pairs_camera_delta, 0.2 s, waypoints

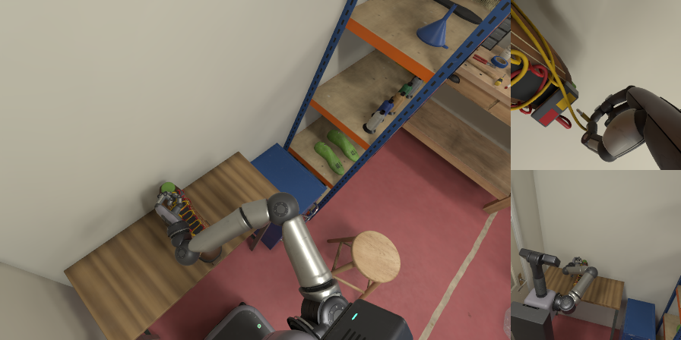R -260 68 851, 15 -83 54, -95 -26 -14, 0, tips 15 32 90, 16 45 91, 6 37 54, -8 35 49. Base. Camera 1043, 17 -51 -84

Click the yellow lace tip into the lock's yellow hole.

position x=-1 y=+2 z=+3 thumb thumb_x=+1 thumb_y=+4 thumb_z=-2 index index_x=+0 index_y=-4 index_z=-2 middle middle_x=+0 middle_y=+0 middle_z=+0 ring ring_x=+0 ring_y=+0 ring_z=+1 | base forward=+0 left=+0 turn_left=+0.0
